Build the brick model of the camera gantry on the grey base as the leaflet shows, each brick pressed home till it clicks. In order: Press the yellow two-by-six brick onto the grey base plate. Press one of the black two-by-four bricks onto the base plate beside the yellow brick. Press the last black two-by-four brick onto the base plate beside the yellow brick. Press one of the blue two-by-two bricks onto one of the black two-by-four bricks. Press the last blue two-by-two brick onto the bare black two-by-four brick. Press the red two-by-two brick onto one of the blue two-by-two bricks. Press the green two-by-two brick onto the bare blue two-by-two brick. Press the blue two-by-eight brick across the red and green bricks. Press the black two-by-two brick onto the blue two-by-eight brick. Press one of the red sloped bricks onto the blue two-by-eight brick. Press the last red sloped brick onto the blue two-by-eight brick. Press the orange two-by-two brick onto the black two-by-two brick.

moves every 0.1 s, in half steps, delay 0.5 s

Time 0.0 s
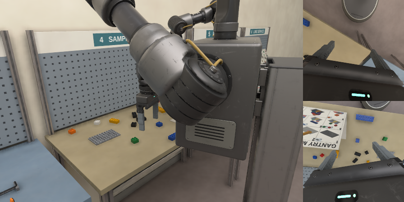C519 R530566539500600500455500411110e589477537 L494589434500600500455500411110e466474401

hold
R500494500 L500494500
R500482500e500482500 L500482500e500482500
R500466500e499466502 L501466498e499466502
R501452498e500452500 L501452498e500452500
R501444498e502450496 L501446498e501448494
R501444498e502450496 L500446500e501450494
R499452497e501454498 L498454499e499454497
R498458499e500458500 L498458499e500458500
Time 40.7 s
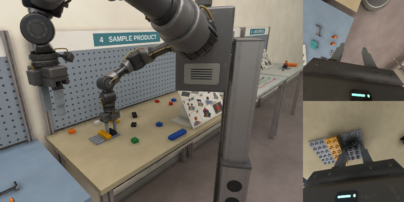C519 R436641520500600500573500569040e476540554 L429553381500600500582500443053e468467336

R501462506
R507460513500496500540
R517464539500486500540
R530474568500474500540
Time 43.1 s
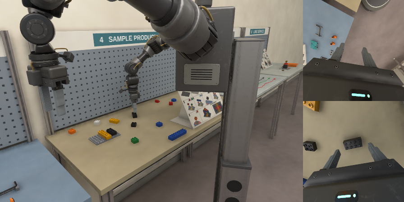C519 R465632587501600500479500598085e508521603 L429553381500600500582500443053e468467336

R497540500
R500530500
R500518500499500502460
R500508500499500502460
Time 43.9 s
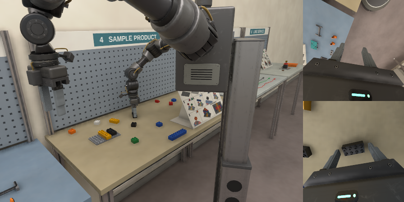C519 R465641586501600500479500598085e505527600 L429553381500600500582500443053e468467336

R499500502500500500490
R500490500500500500490
R500476500
R500462500e502468510
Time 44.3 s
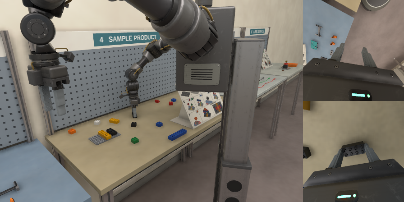C519 R465642586500600500479500598063e506528599 L429553381500600500582500443053e468467336

R502458501
R501472498
R501490498
hold
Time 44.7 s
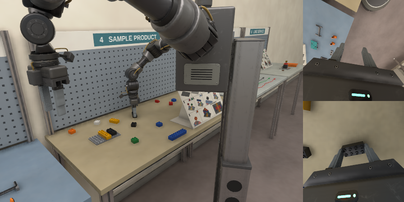C519 R464641586500600500479500598063e506528600 L429553381500600500582500443053e468467336

hold
hold
R496498492
R488496480500498500500
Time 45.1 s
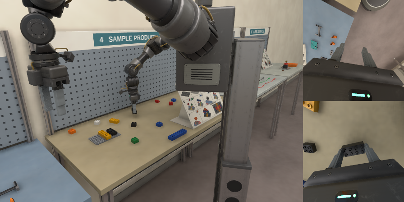C519 R465634586500600500479500598063e507522602 L430553381500600500582500443053e468467336

R474494456500494500500
R461492430500490500500
R447492406500484500500
R437490390500478500500
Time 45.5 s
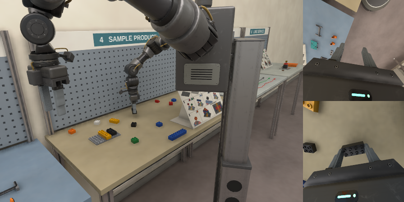C519 R465635586500600500479500598063e507522602 L429553381500600500582500443053e468467336

R435490383500476500500
R435490383500476500500
R434490382500476500500
R435490383500476500500e429498397
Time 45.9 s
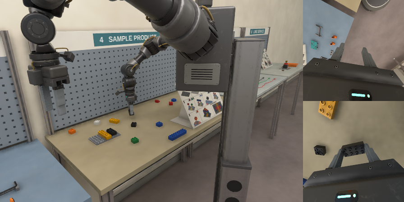C519 R459633576500600500474500597063e501523598 L430553381500600500582500443053e468467336

R435490383500476500500
R435488383500476500500
R434490382500476500500
R435492386502476501500
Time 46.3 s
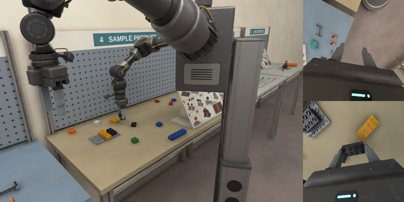C519 R445631552500600500458500591063e486524583 L429553381500600500582500443053e468467336

R443496395500480503500
R451502411500484503500
R464516437500490500500
R476526460500494500500
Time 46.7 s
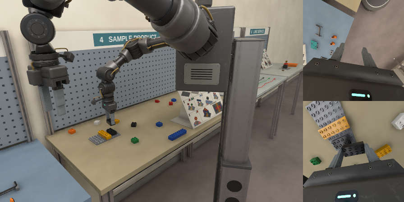C519 R432629528501600500443501582063e473524560 L429553381500600500582500443053e468467336

R489532481
R497532495
R500530500
R500524503
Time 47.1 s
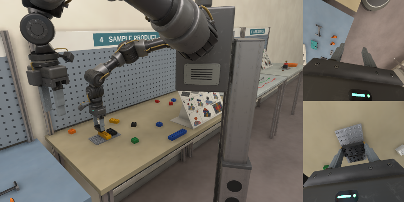C519 R420629507500600500432500574063e467526535 L429553381500600500582500443053e468467336

R500516503
R500510500
hold
R500502500
